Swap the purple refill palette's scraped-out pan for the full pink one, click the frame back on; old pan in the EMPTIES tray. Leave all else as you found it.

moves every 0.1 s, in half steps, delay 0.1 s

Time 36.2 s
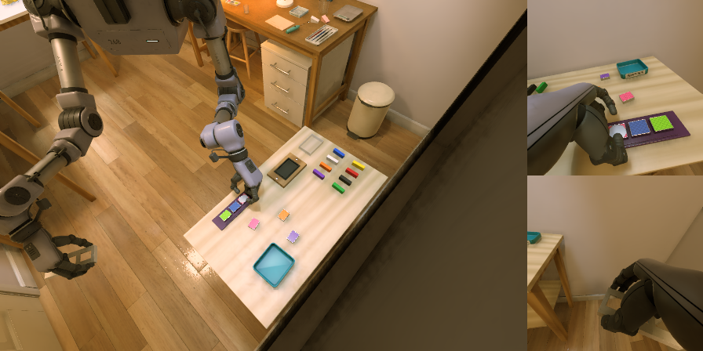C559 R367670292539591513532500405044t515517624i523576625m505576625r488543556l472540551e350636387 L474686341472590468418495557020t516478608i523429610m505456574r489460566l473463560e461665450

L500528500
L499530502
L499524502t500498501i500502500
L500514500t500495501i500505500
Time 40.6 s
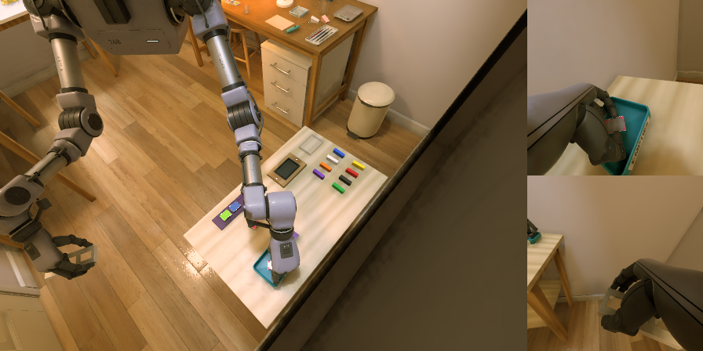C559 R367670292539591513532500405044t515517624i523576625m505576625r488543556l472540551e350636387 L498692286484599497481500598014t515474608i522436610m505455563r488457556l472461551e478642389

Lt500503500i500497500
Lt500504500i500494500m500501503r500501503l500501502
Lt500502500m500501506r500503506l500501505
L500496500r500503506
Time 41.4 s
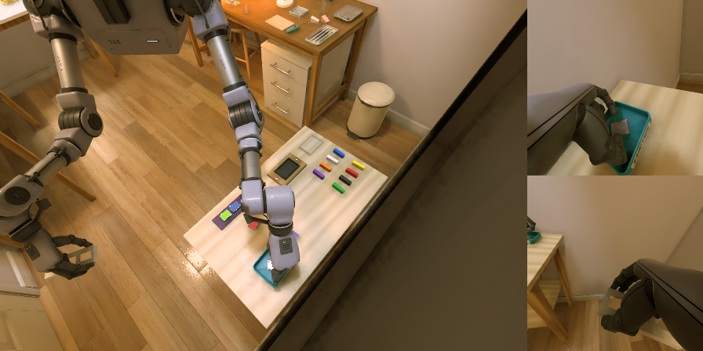C559 R367670292539591513532500405044t515517624i523576625m505576625r488543556l472540551e350636387 L497684288483598495474501596019t515477608i523430610m505456573r489460565l473463559e480644393

L479486542495464509500m500500501
L480494540495464511500
L482500541495464511500
L482502539495464509500
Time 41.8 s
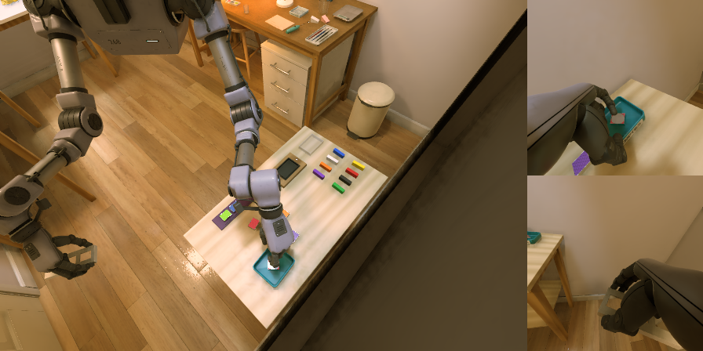C559 R367670292539591514532500405044t515517624i523576625m505576625r488543556l472540551e350636387 L494682296479597487452501588019t515477608i523430610m505456574r489460566l473463559e479651402

L480502540495464509500
L481502538495464509500
L482502539493464508500
L482502541493464508500
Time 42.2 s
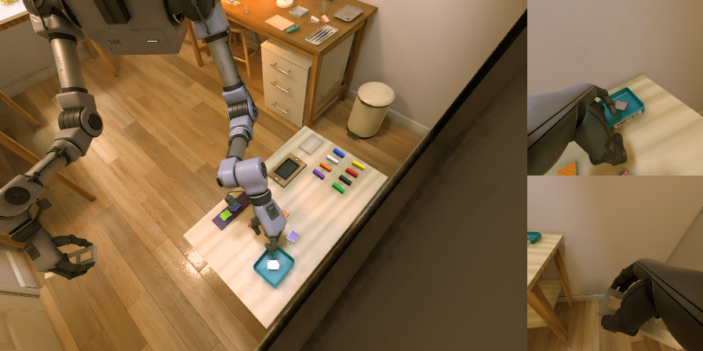C559 R367670292539591514532500405044t515517624i523576625m505576625r488543556l472540551e350636387 L490682305478594475427501568019t515477608i523430610m505456574r489460566l473463559e473658413

L480504540495464511500
L481506538495464511500
L480510540495464509500
L480516540495466509500
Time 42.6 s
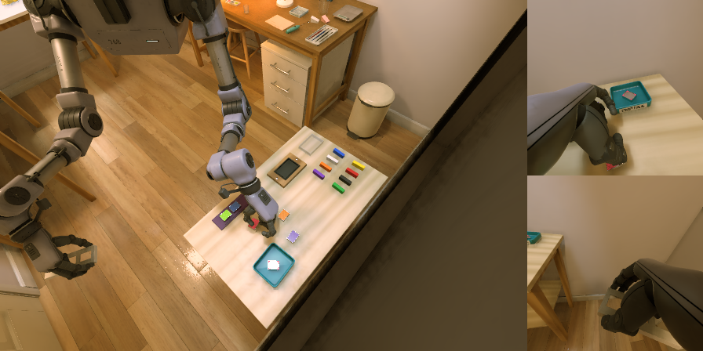C559 R367670292539591513532500405044t515517624i523576625m505576625r488543556l472540551e350636387 L486683313478592466413497549019t515477608i523430610m505456574r489460566l473463559e468661419

L485522529496474507500
L490526520499482504500
L495518509499490502500
hold
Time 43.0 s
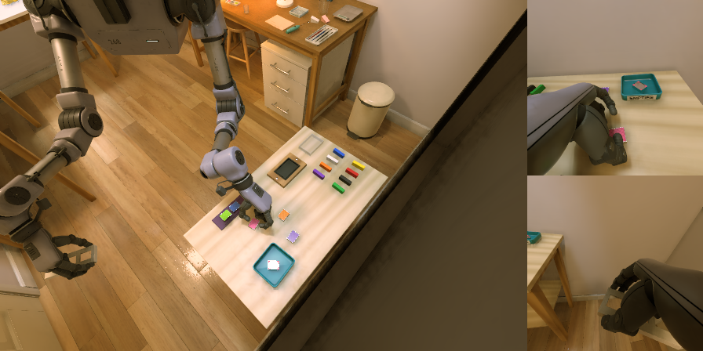C559 R367670292539591513532500405044t515517624i523576625m505576625r488543556l472540551e350636387 L484687318481590460406494532019t515477608i523430610m505456574r489460566l473463559e461663425

hold
hold
hold
L496514505500504500500
L495528509500506500500
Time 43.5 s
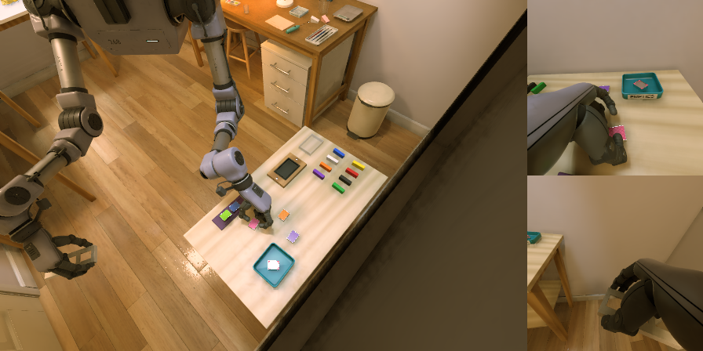C559 R367670292539591513532500405044t515517624i523576625m505576625r488543556l472540551e350636387 L483688319480590460406494533019t515477608i523430610m505456574r489460566l473463559e461664426

L496532507
L499524502500502500500t501499500i500502499
L500514500t500495500i499506499
L500506500t500492500
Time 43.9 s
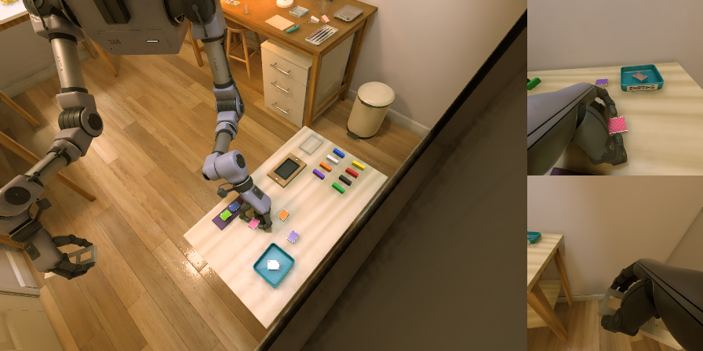C559 R367670292539591513532500405044t515517624i523576625m505576625r488543556l472540551e350636387 L483694320479590461407494535017t515476608i523432609m505456574r489460566l473463559e461664428

Lt500491500i500505500
Lt500496500
Lt501502499i500503499
Lt501499497i499508496m500500497r500500497l500500498
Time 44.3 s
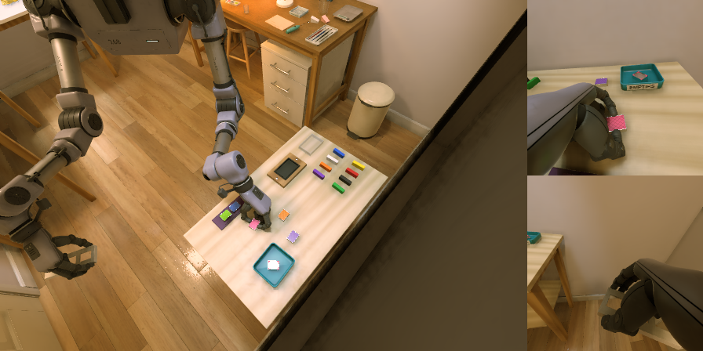C559 R367670292539591513532500405044t515517624i523576625m505576625r488543556l472540551e350636387 L483694320479590461407494535011t515471609i523434610m505456574r489460566l473463559e461664428

Lt501495497i499510495
Lt501493497i499508496m500500497r500500497l500500497
Lt501490497i499509497m500500497r500500497
Lm500500497l500500498
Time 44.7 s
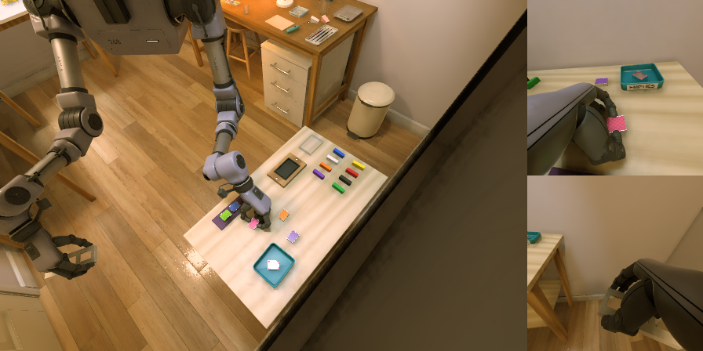C559 R367670292539591513532500405044t515517624i523576625m505576625r488543556l472540551e350636387 L483694320479590461407494535011t515473607i522437609m505456571r489460563l473463557e461664428

L500496500m500500497r500500497l500500498
L499476502t502490497m500500497r500499497l500500498
L498454508500502500500
L487444532500512500500i499510495m500500497r500499497l500499498
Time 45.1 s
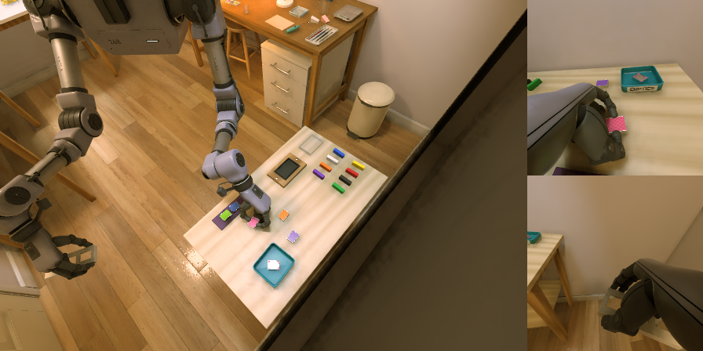C559 R367670292539591513532500405044t515517624i523576625m505576625r488543556l472540551e350636387 L483689320479590461407494536011t515473608i522437610m505456566r488459559l473463554e461664428

L474450559500520500500
L466476582501526498500m500500497r500499498l500499498
L462500587501530498500
L470518568502524501500
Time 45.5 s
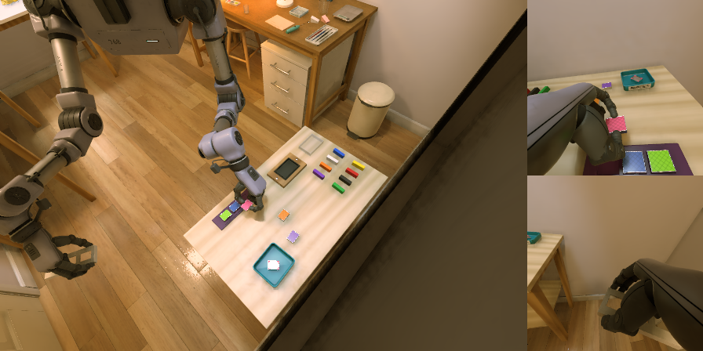C559 R367670292539591514532500405044t515517624i523576625m505576625r488543556l472540551e350636387 L476683336474590465415495552011t515473608i522437610m505456563r488458556l473462552e461666443

L482524539501514502500m500499499r500499499l500499499
L494516515500506500500
L498508506500502500500
hold
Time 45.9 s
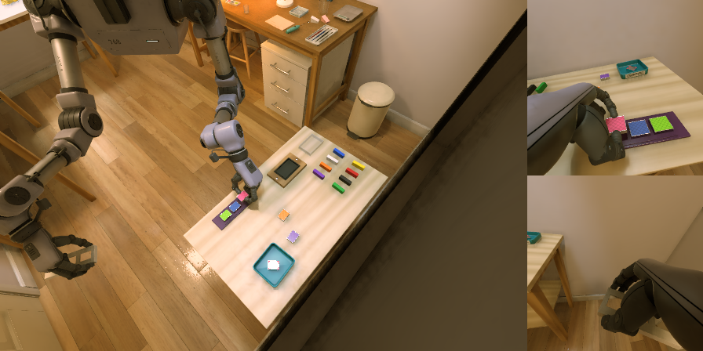C559 R367670292539591513532500405044t515517624i523576625m505576625r488543556l472540551e350636387 L474686342472590467418495557011t515473608i522437610m505455562r488457555l472461551e461665450

L501500498
hold
hold
hold
L500514500
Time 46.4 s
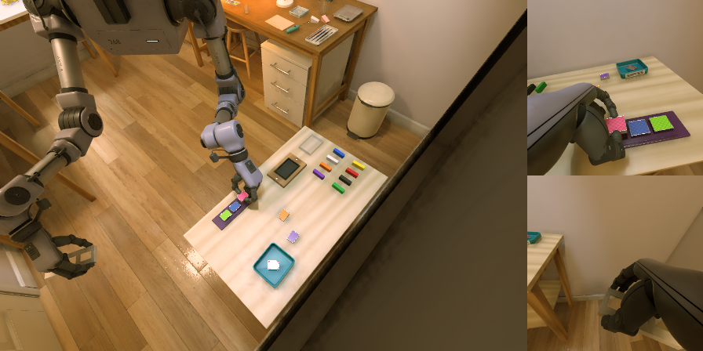C559 R367670292539591513532500405044t515517624i523576625m505576625r488543556l472540551e350636387 L474686341471590467418495557012t515473608i522437610m505455562r488457555l472461551e461665450

L500526500500498500500
L499526502
L499520502t501493498i499507497l500499500
L500514500t501497499i500503499
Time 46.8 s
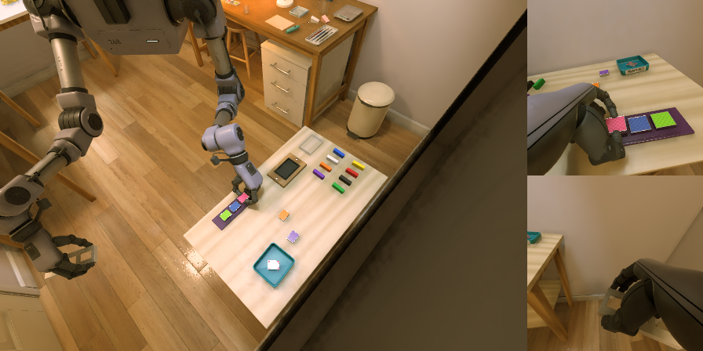C559 R367670292539591513532500405044t515517624i523576625m505576625r488543556l472540551e350636387 L474691341472590467418495556012t515473608i522437610m505455562r488457555l472461551e460665451

Lt500501500i500499500l500501500
L500502500l500501500
Lt500501500i500499500
Lt500501500i500499500
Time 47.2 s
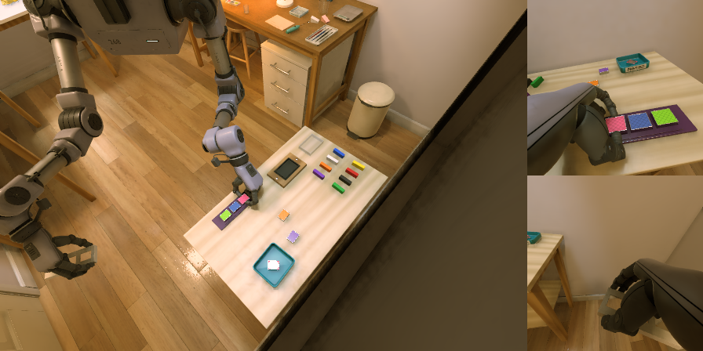C559 R367670292539591513532500405044t515517624i523576625m505576625r488543556l472540551e350636387 L474692341472590467418495556014t515474608i522436610m505455562r488457555l473461551e460665452

Lt500504500i500497500
Lt500506501i500494500m500501503r500501503l500501502
Lt501506500m500501506r500501505l500501505
Li500497500r500501505
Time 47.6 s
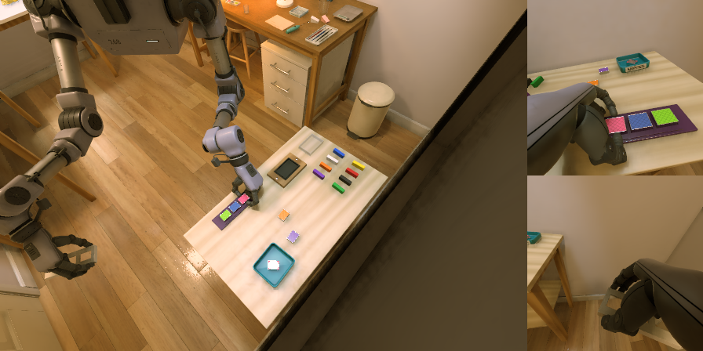C559 R367670292539591513532500405044t515517624i523576625m505576625r488543556l472540551e350636387 L474692341472590467418495556020t515479608i523431610m505456565r488458558l473462553e460665452

L500496500m500500506r500501505l500501505
L500476500t500499501m500500506r500501505l500500504
L500452500t500500501i500497500m500500505r500501505l500500503
L499436498497508495500t500504500i501494500
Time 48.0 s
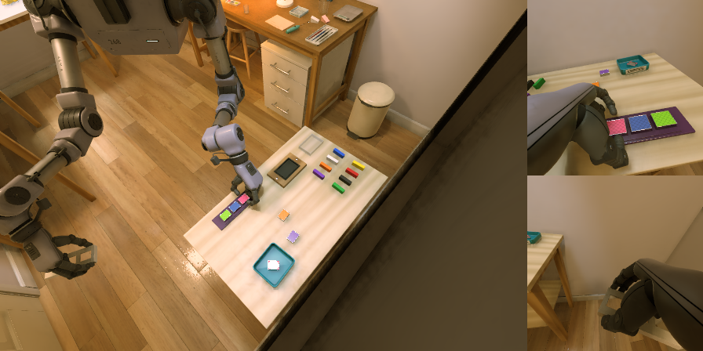C559 R367670292539591513532500405044t515517624i523576625m505576625r488543556l472540551e350636387 L474687342472590467418495556022t516480609i523430610m505456573r489459564l473462559e460665451

L497432497493516490500t500507503i501491503l500500501
L496448499489522486500t500509507i501489508m500500501
L496464499487526486500t500511513i501489512
L496472499488526484500t499512513i500493512
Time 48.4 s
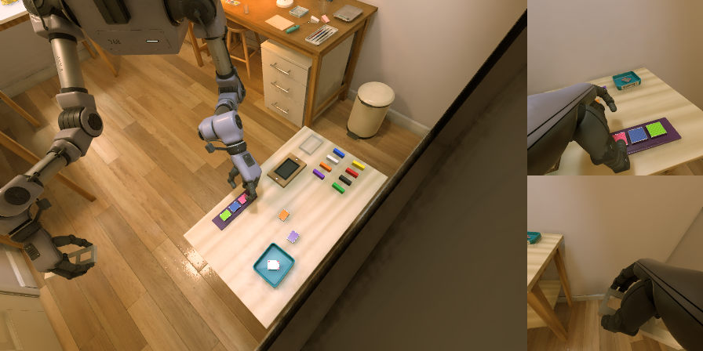C559 R367670292539591513532500405044t515517624i523576625m505576625r488543556l472540551e350636387 L473676341475590464427506568038t515490616i524416618m505456574r489460566l473462559e463665451

L494476498488526484500t500510508i501493507
L494480498488528484500t500510503i501489503
L496480499488528484500t500511500i501487501
L496480499488528484500t500511499i501488500
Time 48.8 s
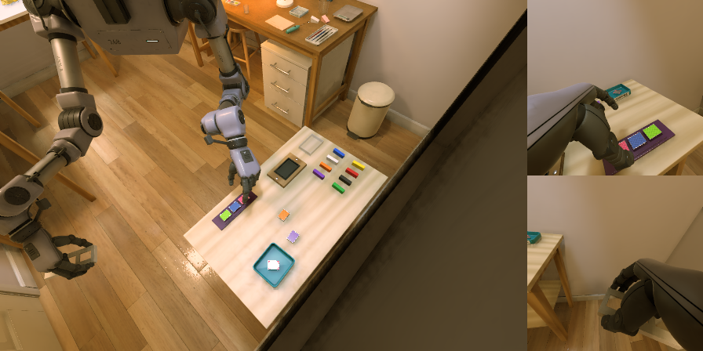C559 R367670292539591513532500405044t515517624i523576625m505576625r488543556l472540551e350636387 L472671341478590461444521580059t515503624i525403625m505456574r489460566l473462560e467664455

L494480498487526486500t500509499i501492499
L494480498487526486500
L496482499487526486500
L498488499492516491500
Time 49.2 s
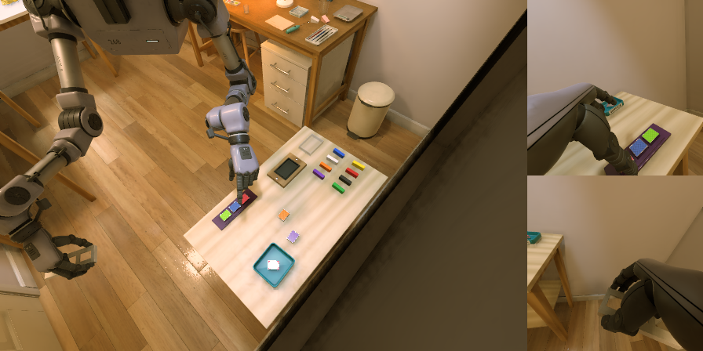C559 R367670292539591513532500405044t515517624i523576625m505576625r488543556l472540551e350636387 L471666340480588457464534587071t515512623i526395624m505456574r489460566l473462560e475662459

hold
hold
L500500500500500500500
hold
